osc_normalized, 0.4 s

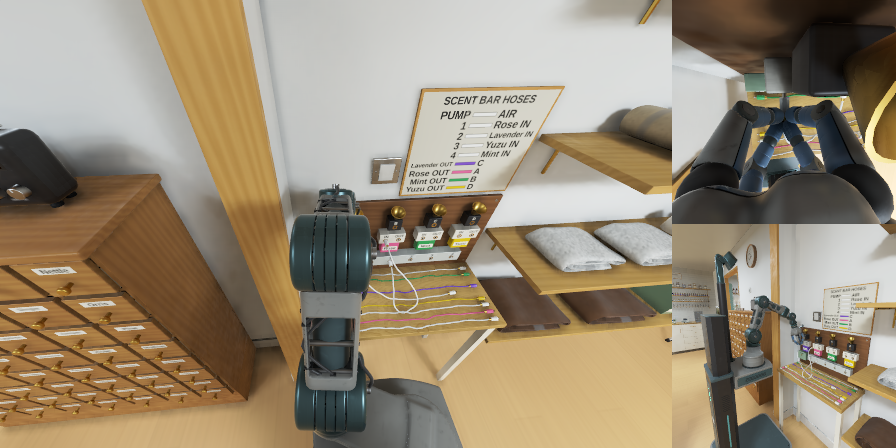R 548 53 225, 28 -15 -95, -71 -69 -10, 4, tips 0 -14 156, 16 0 157, 0 10 157, -12 0 158. Base. Camera 23 154 811, 75 -8 -66, -11 -99 0

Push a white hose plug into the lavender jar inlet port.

[0.028, -0.003, 0.004, 0.000, 0.000, 0.000, 1.00, 0.000, 0.025, -0.020, -0.031, 0.000, -0.044, 0.000, -0.027, -0.045, 0.027, 0.000, -0.045, 0.000, 0.000, 0.000]
